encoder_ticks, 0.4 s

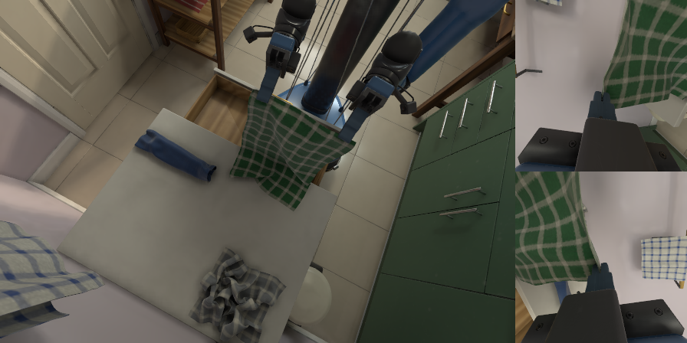R joints -12 0 146 -7 -74 -86, 533 -147 1063, 95 8 -30, 30 3 95, 2. L joints -28 5 140 -21 -76 -78, 537 56 1064, 94 -12 -31, -31 3 -95, 2. Torso joints 587. Base. Camera 845 -55 1521, -30 -6 -95, -43 90 8
1915,2052,3708,1974,1204,1067,2,1726,2107,3645,1814,1185,1165,2,587,0,0,2048

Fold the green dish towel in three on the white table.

1927,1998,3688,1984,1270,1069,2,1711,2064,3620,1794,1234,1200,0,587,0,0,2048
